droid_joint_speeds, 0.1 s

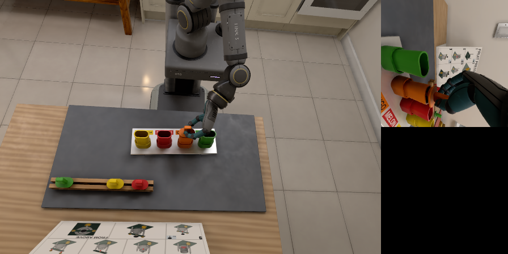R joints -37 12 -18 119 -78 46 59, 499 -7 134, 6 -73 -68, 100 5 3, 7, tips 13 30 104, 20 49 105, 5 49 105. Torso joints 495. Base. Camera 805 -59 782, -44 8 -90, -2 100 10

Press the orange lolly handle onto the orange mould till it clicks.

[-0.01, 0.06, 0.00, 0.02, -0.04, -0.01, 0.10, 1.00, 0.000, 0.000, 0.000, 0.000, 0.000, 0.000, 0.000, 0.000, 0.000, 0.000, 0.000, 0.000, 0.00]
